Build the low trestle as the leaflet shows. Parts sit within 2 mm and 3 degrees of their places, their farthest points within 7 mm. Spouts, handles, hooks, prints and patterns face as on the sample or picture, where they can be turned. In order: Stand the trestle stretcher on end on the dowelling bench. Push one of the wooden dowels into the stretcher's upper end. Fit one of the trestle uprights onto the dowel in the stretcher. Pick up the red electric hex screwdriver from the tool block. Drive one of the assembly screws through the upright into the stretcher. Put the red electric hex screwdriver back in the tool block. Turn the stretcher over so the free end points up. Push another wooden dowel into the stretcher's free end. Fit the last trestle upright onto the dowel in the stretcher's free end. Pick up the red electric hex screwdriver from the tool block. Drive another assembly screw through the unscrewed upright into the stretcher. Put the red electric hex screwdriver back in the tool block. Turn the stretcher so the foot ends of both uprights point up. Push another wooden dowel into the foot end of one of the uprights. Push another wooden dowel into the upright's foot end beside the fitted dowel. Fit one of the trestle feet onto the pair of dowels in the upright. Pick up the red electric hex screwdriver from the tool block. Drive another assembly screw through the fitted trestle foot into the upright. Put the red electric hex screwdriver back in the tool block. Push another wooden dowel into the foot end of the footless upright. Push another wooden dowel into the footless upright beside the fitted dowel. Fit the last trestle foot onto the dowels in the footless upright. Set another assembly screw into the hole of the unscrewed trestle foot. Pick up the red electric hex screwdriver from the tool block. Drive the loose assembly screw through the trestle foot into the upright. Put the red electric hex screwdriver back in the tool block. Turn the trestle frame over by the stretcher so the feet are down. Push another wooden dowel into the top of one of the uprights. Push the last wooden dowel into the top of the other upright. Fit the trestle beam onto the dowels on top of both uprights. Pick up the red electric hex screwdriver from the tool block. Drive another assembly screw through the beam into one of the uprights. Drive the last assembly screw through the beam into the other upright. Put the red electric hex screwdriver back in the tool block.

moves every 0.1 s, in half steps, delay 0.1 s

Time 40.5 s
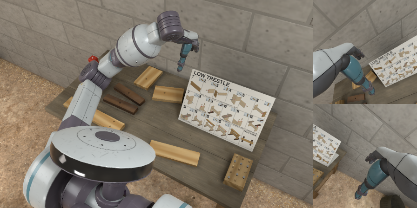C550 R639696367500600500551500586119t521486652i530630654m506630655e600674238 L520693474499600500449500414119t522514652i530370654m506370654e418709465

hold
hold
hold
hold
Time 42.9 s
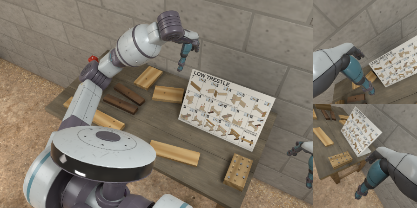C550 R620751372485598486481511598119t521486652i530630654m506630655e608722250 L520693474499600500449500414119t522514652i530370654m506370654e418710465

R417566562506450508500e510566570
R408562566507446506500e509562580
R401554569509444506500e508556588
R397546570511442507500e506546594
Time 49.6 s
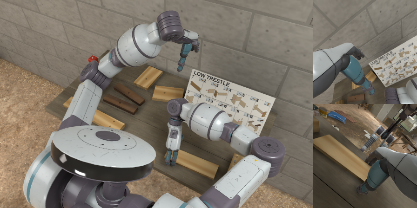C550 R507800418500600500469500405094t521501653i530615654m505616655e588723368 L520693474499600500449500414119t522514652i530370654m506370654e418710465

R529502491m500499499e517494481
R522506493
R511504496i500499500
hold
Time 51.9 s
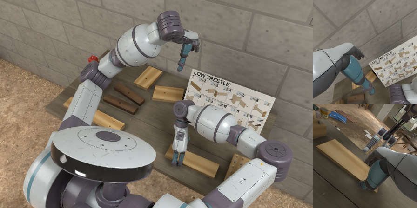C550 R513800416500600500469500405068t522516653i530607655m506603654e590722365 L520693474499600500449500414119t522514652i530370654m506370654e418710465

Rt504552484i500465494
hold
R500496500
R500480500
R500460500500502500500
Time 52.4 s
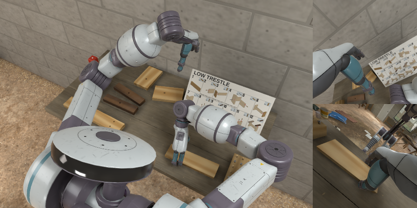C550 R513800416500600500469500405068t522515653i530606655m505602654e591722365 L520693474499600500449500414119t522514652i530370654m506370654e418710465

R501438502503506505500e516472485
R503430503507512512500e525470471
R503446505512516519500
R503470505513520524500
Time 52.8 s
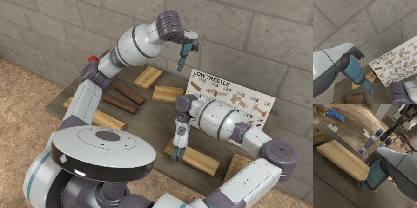C550 R513786417492600506461502408068t522515653i530606655m505602654e596717358 L520693474500600500449500414119t522514652i530370654m506370654e418709465

R504480507512522526500
R504482507514522526500
R504482507517522525500e532514436
R503482505517522525500e530514435
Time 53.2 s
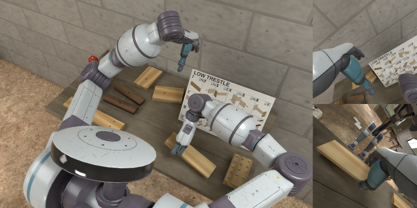C550 R513782419478596517447503415068t522515653i530606655m505602654e603721345 L520693474499600500449500414119t522514652i530370654m506370654e418709465

R501482504517522525500e528516433
R501484504517522523500
R502482507519522523500
R501482504521522524500
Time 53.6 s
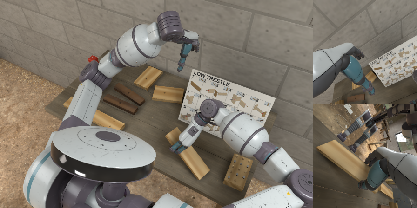C550 R513778421466588534433503426068t521515653i530606655m505602654e608725331 L520693474499600500449500414119t522514652i530370654m506370654e418709465

R501484504522524522500
R499484504522524520500
R499484504524522518500
R499486506524522518500e510516434
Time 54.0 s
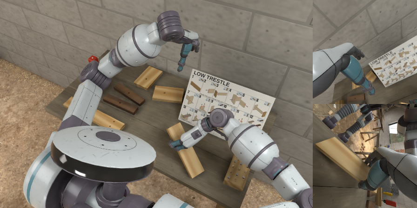C550 R513774423462575554421503439068t521515653i530605655m505602655e611730317 L520693474499600500449500414119t522514652i530370654m506370654e418710465

R497486505526522519500e507514436
R497486505527522517500
R497486503527522515500
R497486505527522515500t505553484i499467495m501477494
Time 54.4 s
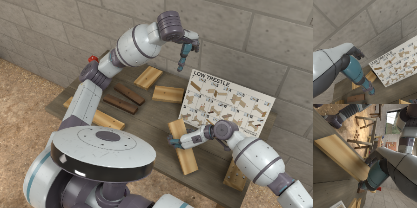C550 R512770425465559573411503454068t521515653i530605655m505602655e612733304 L520693474499600500449500414119t522514652i530370654m506370654e418709465

R497486505530522513500
R495488505530522511500
R494486507531522509500
R494486507531522509500
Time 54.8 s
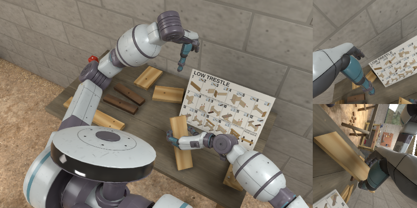C550 R512765428476537590404503473068t521515653i530605655m506602655e612736294 L520693474499600500449500414119t522514652i530370654m506370654e418709465

R494488507531522507500e498506475
R494488509529522507500e502494490
R494490507523518506500e502492499
R491492502516510504500
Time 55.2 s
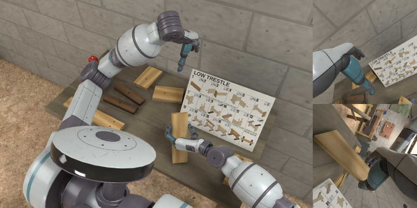C550 R512762430489518598401503489068t521515653i530605655m506603655e612735291 L520693474499600500449500414119t522514652i530370654m506370654e418710465

R491494502514506503500e486544488
R493498502512508503500e476572482
R497496503512510501500
R499506506514510501500
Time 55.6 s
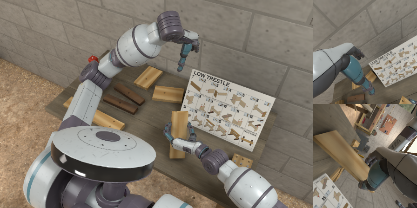C550 R511760430494510599400502494068t520515653i530605655m506603655e608749287 L520693474499600500449500414119t522514652i530370654m506370654e418710465

R499522506516512504500e452594470
R499536504514510503500
R502546500508506502500t508553484
R504546499t508552485m501477494
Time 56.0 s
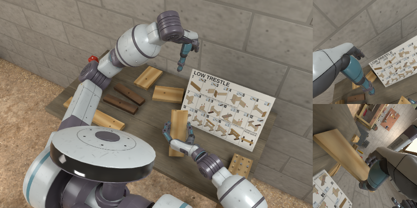C550 R510763431501500600400500501068t517516653i529605654m505604656e600764283 L520693474500600500449500414119t522514652i530370654m506370654e418709465

R505534497
Rt506552484i499466494m501483496
R499500498500500498500
hold
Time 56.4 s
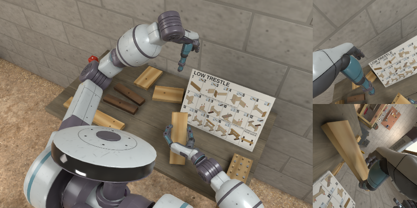C550 R511768431502500600400500502065t519517653i530605655m505600655e599764282 L520693474499600500449500414119t522514652i530370654m506370654e418709465

R500500500
hold
hold
hold
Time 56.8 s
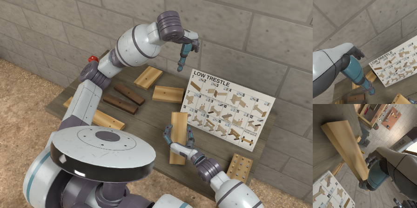C550 R511768431502500600400500502065t519517653i530605655m505600655e599764282 L520693474499600500449500414119t522514652i530370654m506370654e418709465

hold
R499502504494498499500
R500506510488498499500
R500510516479496501500t505552484
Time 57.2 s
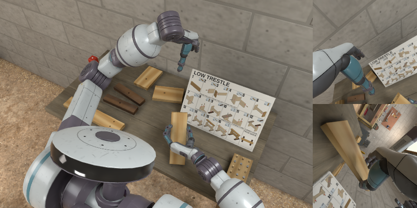C550 R511769432501505600400500501065t519517653i530605655m505600655e600763284 L520693474499600500449500414119t522514652i530370654m506370654e418709465

R497516520473494502500
R498520524469494501500
R496528524467494500500
R495532519465494500500e519454560
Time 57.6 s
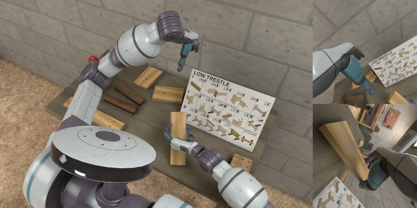C550 R510775437497527596400499497065t518517653i531605655m505600655e606752296 L520693474499600500449500414119t522514652i530370654m506370654e418709465

R496534518465494500500e515460557
R494534515467492502500e509464556
R497538514467494502500e504472552
R495540511465494502500
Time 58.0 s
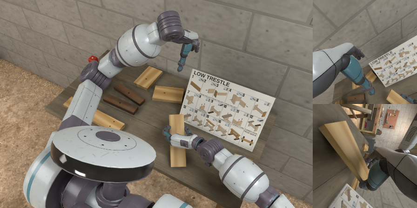C550 R509784440492550586400497493065t518517653i531605655m505600655e608745307 L520693474499600500449500414119t522514652i530370654m506370654e418709465

R494544507465494500500
R495544505467494500500
R493546502469494501500
R494538501473494502500
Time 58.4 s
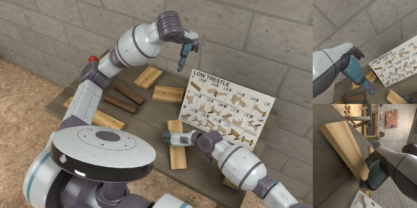C550 R508794440488569571401494489065t518517653i531605655m505600655e606745317 L520693474499600500449500414119t522514652i530370654m506370654e418709465

R496530499479496501500
R498520500487498501500
R498514500492500500500t504540491i498474497m501486497
R500508498t501514499i499491500m500495500
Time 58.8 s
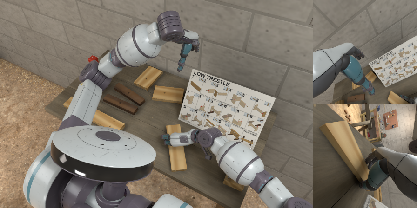C550 R507800440486577562401491488065t518517653i531605655m506600655e605746321 L520693474499600500449500414119t522514652i530370654m506370654e418709465

R500502500t500499500i500501500m500501500
hold
Ri500501500m500502500
Rt500500499m500502500
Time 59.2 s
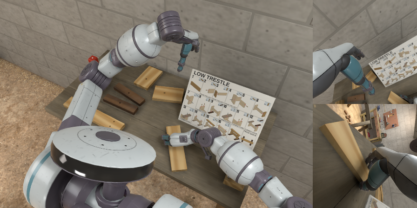C550 R507800440486577562401492488070t518514653i531608655m505602655e605746321 L520693474499600500449500414119t522514652i530370654m506370654e418709465

Rt500498500i500502500m500504500
Rt501494500i500506500m500506500
Rt503489500i499510500m500509500
Rt503490500i499511500m500510500
Rt502491500i499510499m500510499
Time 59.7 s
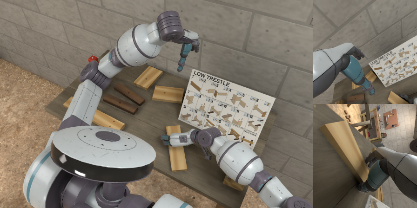C550 R507800440486577562401492488089t519505653i530618655m505611655e605746321 L520693474499600500449500414119t522514652i530370654m506370654e418709465

Rt502493501i500506500
Ri500502500
Rt503497500i500499500m501500500
Ri500497500
hold
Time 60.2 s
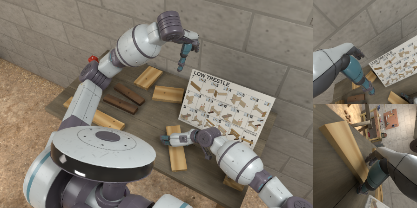C550 R507800440486577562401492488100t520498653i530621655m506617654e605746321 L520693474499600500449500414119t522514652i530370654m506370654e418709465

Ri500498500m500499500
Rt503500500i500497500
Ri500497500
Rt504500500i500497500
Rt504501500
hold
Rt504501501
R500500500498500500500
R500488498496500499500
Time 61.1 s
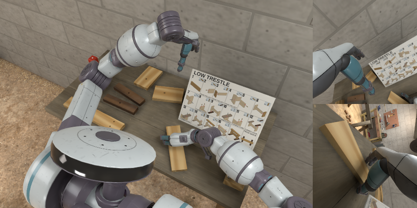C550 R507800439487578561401493488097t522499653i530616655m506616654e605745322 L520693474499600500449500414119t522514652i530370654m506370654e418709465

R499474496492500500500t504501500e508474510
R500472492482500498500t500501500e507466522
R499480487475500494500t497500500
R497486485469500493500
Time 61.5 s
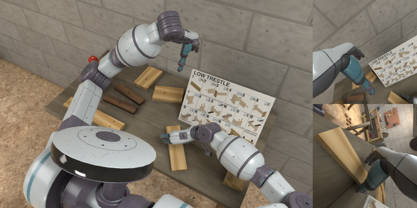C550 R507796437488584552401493489096t523500654i530616655m506616654e606739326 L520693474499600500449500414119t522514652i530370654m506370654e418710465

R499486485466500494500
R498486483466500494500
R498488483467500492500
R497486485467500492500
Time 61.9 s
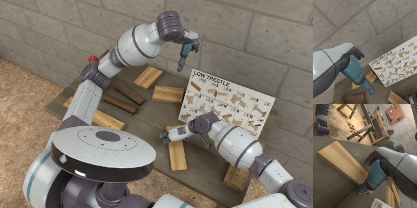C550 R507793433493595530401496490097t522499654i530616655m506616654e605734335 L520693474499600500449500414119t522514652i530370654m506370654e418709465

R497488485465500492500
R497488485467500492500e487470544
R499490487471500493500
R500492490479500495500
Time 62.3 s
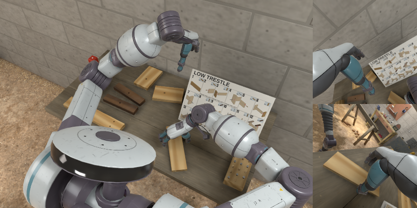C550 R507791428499600507400499490096t521499654i530616655m506616654e602728344 L520693474499600500449500414119t522514652i530370654m506370654e418709465

R500496492484500496500
hold
R500500500
hold
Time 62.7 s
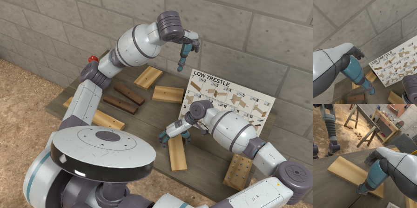C550 R507790427500600500400500490096t521499654i530616655m506616654e601727346 L520693474499600500449500414119t522514652i530370654m506370654e418709465

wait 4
R501518502500502500500t500502500i500498500m500498501
R501536502t500509501i500494501m500496500
R500546500t500499500i500499500m500499500
R500542500t500502500i500498500m500499500e496516499
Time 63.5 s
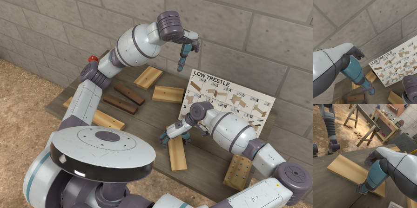C550 R507795427500600500400500491089t522504654i530613655m506614654e600731346 L520693474499600500449500414119t522514652i530370654m506370654e418709465

R500532500t500497499i500502499m500501500e498508500
R500520500
R500512500
hold
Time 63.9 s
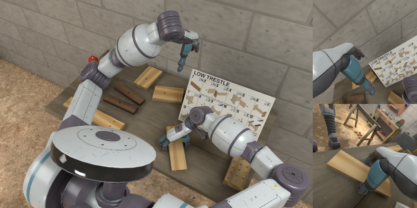C550 R507801427500600500400500491092t522501653i530614654m506614654e600732346 L520693474499600500449500414119t522514652i530370654m506370654e418709465

hold
Rm499502501
hold
R502504500
R500500500t500502500i500497500m499498501
R500500500t500505500i500494500m500495500
Rt500505500i500493500m500495500
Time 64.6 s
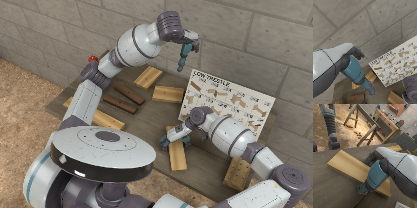C550 R507800427500600500400500491088t522503653i530612654m506613654e600732346 L520693474499600500449500414119t522514652i530370654m506370654e418709465

Rt500505500i500494500m500495500
Rt500505500i500494500m500495500
Rt500505500i500494500m500495500
Rt500505500i500494500m500495500
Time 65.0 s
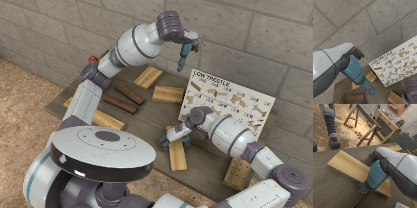C550 R507800427500600500400500491077t522509653i530605654m506608654e600732346 L520693474499600500449500414119t522514652i530370654m506370654e418709465

Rt500505500i500499500m500495500
Rt500499500m500495500
Rm500495500
Rt500510500i500493500m500498500
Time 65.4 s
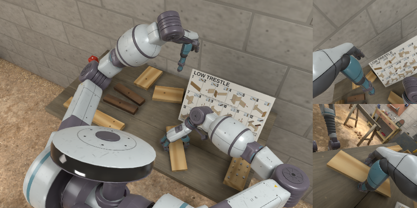C550 R507800427500600500400500491073t522509653i530603654m506603654e600732346 L520693474499600500449500414119t522514652i530370654m506370654e418709465

Rt502532496i500480498m500492499
Rt504551489i500469495m500486497
Rt504554485i500465492m500482496
Rt504555485i500462492m501480496
hold
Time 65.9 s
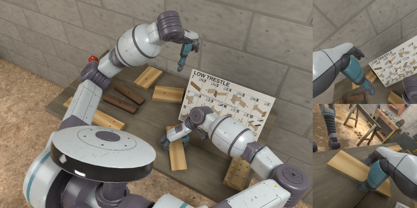C550 R507800427500600500400500491068t522514653i530602654m506603654e600732346 L520693474499600500449500414119t522514652i530370654m506370654e418709465

hold
Rt505555484
hold
R500498500
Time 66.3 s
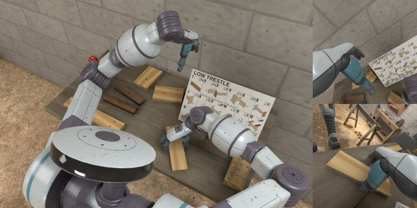C550 R507800427500600500400500491068t521514653i531601654m507602654e600732346 L520693474499600500449500414119t522514652i530370654m506370654e418709465

R500480500
R500458500
R500436500508500500500e515468489
R500428498518502500500e523462475
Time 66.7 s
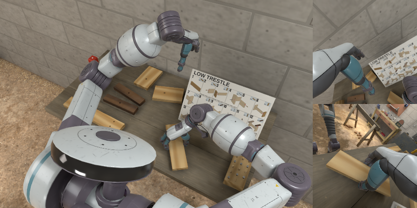C550 R507793427500600502400500491068t521514653i531601654m507603654e601728345 L520693475499600500449500414119t522514652i530370654m506370654e418709465

R503442497526502502500
R503462495533502502500
R503476495536502503500
R505478497538502503500t507555484
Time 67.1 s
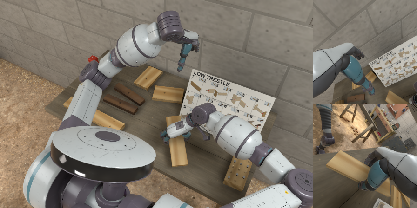C550 R508783428500597526400501493068t521514653i531601654m507603654e607725335 L520693474499600500449500414119t522514652i530370654m506370654e418710465

R505476497538502503500
R503476497536500503500
R501478496536500503500
R502478499536502503500e514506444
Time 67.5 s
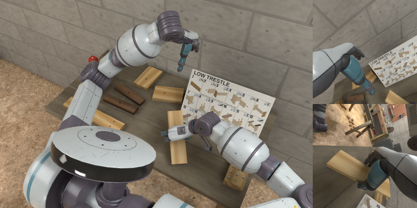C550 R508777429498584554400501495068t523514654i531602655m507602654e610727322 L520693474499600500449500414119t522514652i530370654m506370654e418709465

R503480497536502503500e512506443
R503480497538502503500e510512441
R503480497538502503500
R504480499537502501500
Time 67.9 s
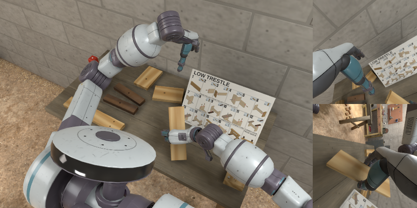C550 R509772429498565576400500497068t523514654i531602655m507602654e612730310 L520693474499600500449500414119t522514652i530370654m506370654e418710465

R502480499537502501500
R502482499537500501500
R502482500537502501500
R502482500539502501500
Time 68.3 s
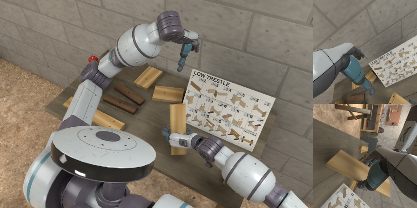C550 R509767430499546589400501499068t523514654i531602655m507602654e612736300 L520693474499600500449500414119t522514652i530370654m506370654e418710465

R504482501539502501500
R504482501537502499500
R502482500537502499500
R502486500537502501500
